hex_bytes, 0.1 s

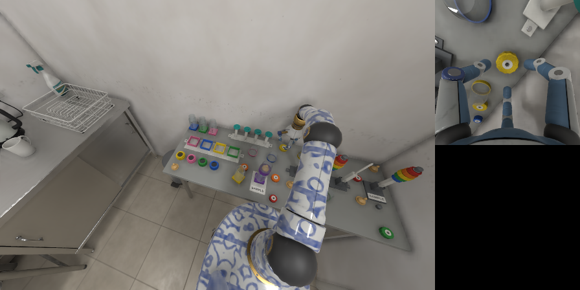R 435 729 553, 0 100 -1, 31 1 95, 65, tips 0 -40 146, 35 20 146, -35 20 146. Base. Camera 1592, 0 80 59, 100 0 0

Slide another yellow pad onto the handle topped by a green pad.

7FA8048838008008008AC800800800800800800800800800800800800
